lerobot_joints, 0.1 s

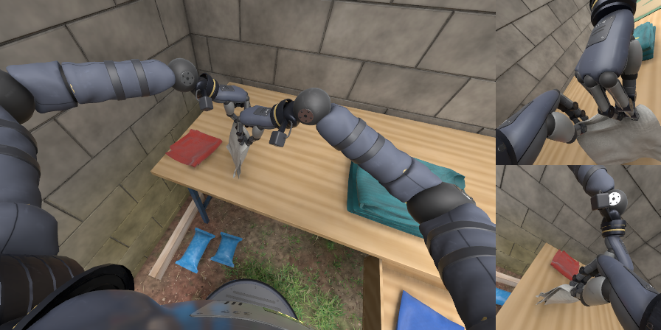R joints 64 18 -62 99 67 -59 0, 510 107 998, 9 25 -96, 32 91 26, 0, tips 14 38 125, 24 50 125, 6 52 127, -10 43 56, -22 42 51. L joints 101 49 -109 96 108 -30 -17, 601 136 998, 13 -17 -98, -58 79 -22, 0, tips 15 -35 125, 27 -49 125, 6 -50 126, -10 -43 56, -22 -42 51. Torso joints 685. Base. Head 12 52. Camera 124 16 1389, 60 13 -79, 21 -98 0
{"right_j1.pos": 63.6, "right_j2.pos": 18.1, "right_j3.pos": -61.8, "right_j4.pos": 99.4, "right_j5.pos": 67.1, "right_j6.pos": -59.2, "right_j7.pos": -0.3, "right_grip.pos": 0, "right_thumb_x.pos": 14.1, "right_thumb_y.pos": 38.0, "right_thumb_z.pos": 125.0, "right_index_x.pos": 24.4, "right_index_y.pos": 50.2, "right_index_z.pos": 125.1, "right_middle_x.pos": 6.2, "right_middle_y.pos": 51.7, "right_middle_z.pos": 126.7, "right_ring_x.pos": -10.5, "right_ring_y.pos": 43.2, "right_ring_z.pos": 55.6, "right_little_x.pos": -22.1, "right_little_y.pos": 41.9, "right_little_z.pos": 50.7, "left_j1.pos": 100.9, "left_j2.pos": 49.1, "left_j3.pos": -108.6, "left_j4.pos": 96.0, "left_j5.pos": 108.5, "left_j6.pos": -30.4, "left_j7.pos": -16.7, "left_grip.pos": 0, "left_thumb_x.pos": 15.0, "left_thumb_y.pos": -35.4, "left_thumb_z.pos": 124.9, "left_index_x.pos": 26.8, "left_index_y.pos": -48.5, "left_index_z.pos": 124.7, "left_middle_x.pos": 5.9, "left_middle_y.pos": -50.5, "left_middle_z.pos": 126.1, "left_ring_x.pos": -10.2, "left_ring_y.pos": -43.1, "left_ring_z.pos": 56.1, "left_little_x.pos": -21.9, "left_little_y.pos": -41.7, "left_little_z.pos": 51.2, "t1.pos": 684.9, "forward.pos": 0.0, "left.pos": 0.0, "turn_left.pos": 0.0, "pan.pos": 12.0, "tilt.pos": 51.9}

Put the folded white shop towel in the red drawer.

{"right_j1.pos": 63.8, "right_j2.pos": 21.7, "right_j3.pos": -59.5, "right_j4.pos": 101.1, "right_j5.pos": 74.6, "right_j6.pos": -60.2, "right_j7.pos": -7.4, "right_grip.pos": 0, "right_thumb_x.pos": 18.7, "right_thumb_y.pos": 73.1, "right_thumb_z.pos": 107.2, "right_index_x.pos": 19.3, "right_index_y.pos": 35.6, "right_index_z.pos": 118.1, "right_middle_x.pos": 4.3, "right_middle_y.pos": 33.1, "right_middle_z.pos": 115.0, "right_ring_x.pos": -10.2, "right_ring_y.pos": 42.8, "right_ring_z.pos": 55.7, "right_little_x.pos": -21.6, "right_little_y.pos": 41.5, "right_little_z.pos": 50.9, "left_j1.pos": 107.6, "left_j2.pos": 48.2, "left_j3.pos": -115.3, "left_j4.pos": 101.7, "left_j5.pos": 95.7, "left_j6.pos": -25.8, "left_j7.pos": 4.5, "left_grip.pos": 0, "left_thumb_x.pos": 18.7, "left_thumb_y.pos": -70.7, "left_thumb_z.pos": 108.0, "left_index_x.pos": 20.0, "left_index_y.pos": -36.3, "left_index_z.pos": 118.6, "left_middle_x.pos": 4.7, "left_middle_y.pos": -33.7, "left_middle_z.pos": 115.9, "left_ring_x.pos": -10.4, "left_ring_y.pos": -43.4, "left_ring_z.pos": 56.0, "left_little_x.pos": -21.1, "left_little_y.pos": -40.8, "left_little_z.pos": 51.8, "t1.pos": 685.0, "forward.pos": 0.0, "left.pos": 0.0, "turn_left.pos": 0.0, "pan.pos": 12.1, "tilt.pos": 51.9}
